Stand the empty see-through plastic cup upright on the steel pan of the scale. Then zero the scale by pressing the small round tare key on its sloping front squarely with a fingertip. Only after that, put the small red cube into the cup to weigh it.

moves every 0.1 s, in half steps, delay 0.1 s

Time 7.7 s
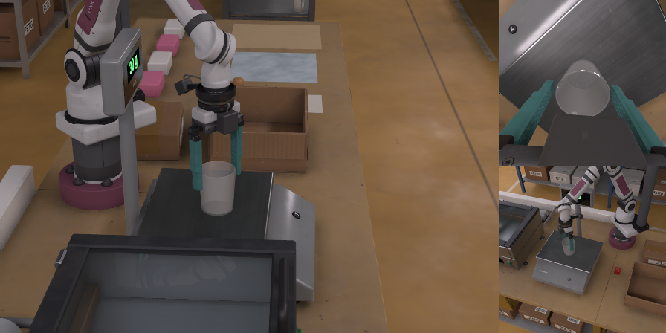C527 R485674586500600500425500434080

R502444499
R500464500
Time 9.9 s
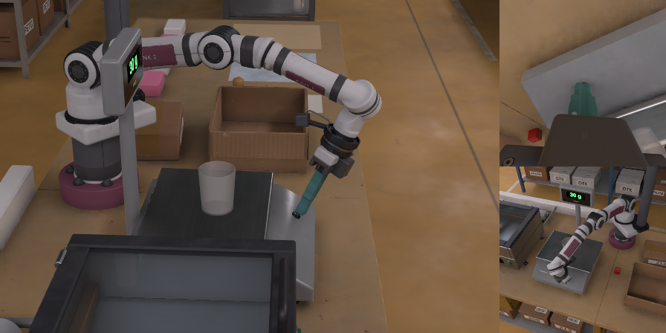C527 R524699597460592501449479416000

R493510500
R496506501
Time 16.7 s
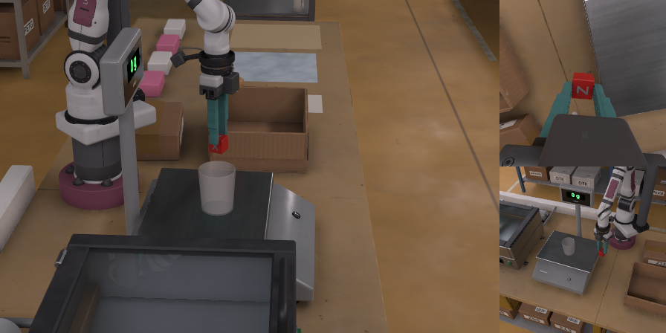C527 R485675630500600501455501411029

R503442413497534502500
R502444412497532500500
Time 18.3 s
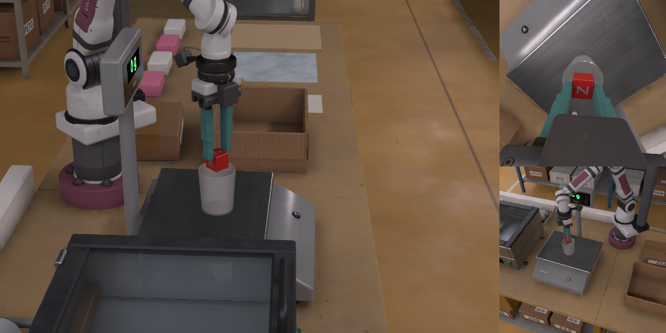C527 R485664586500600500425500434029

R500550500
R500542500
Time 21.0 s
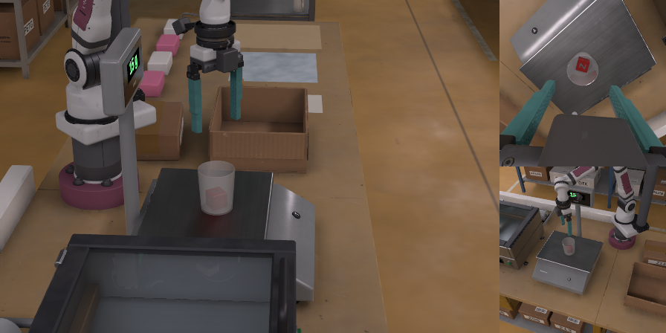C527 R485646586500600500425500434080

hold
hold
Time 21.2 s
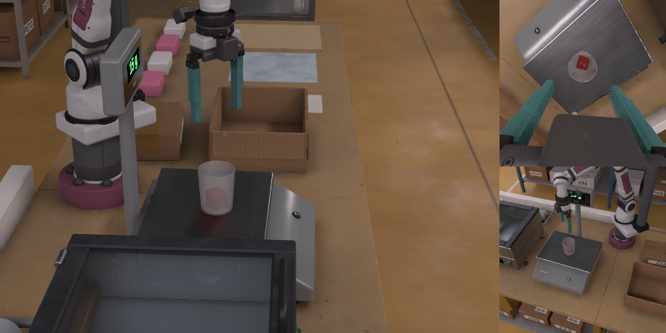C527 R485642586500600500425500434080

hold
hold
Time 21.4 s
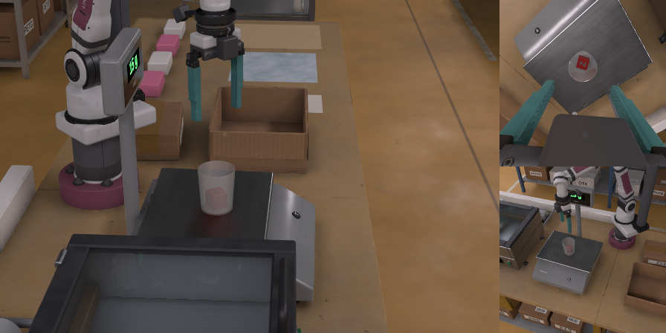C527 R485642586500600500425500434080

hold
hold
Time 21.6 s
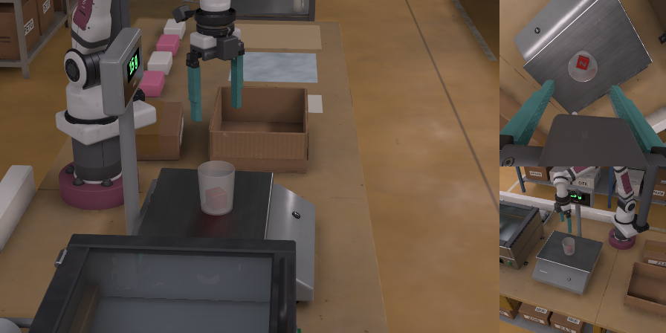C527 R485642586500600500425500434080

hold
hold
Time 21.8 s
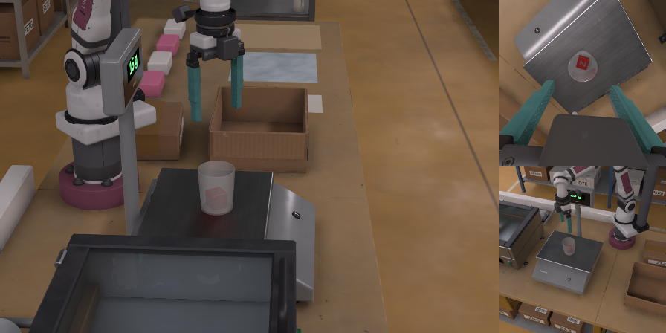C527 R485642586500600500425500434080

hold
hold
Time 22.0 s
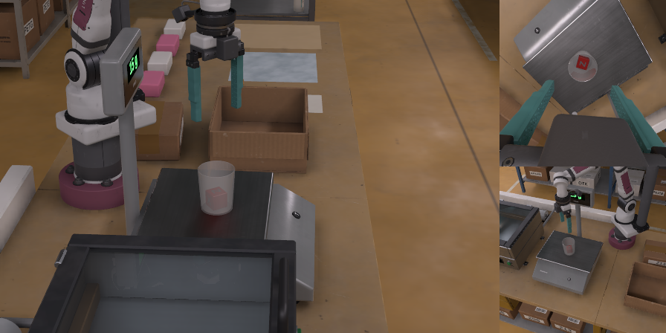C527 R485642586500600500425500434080

done
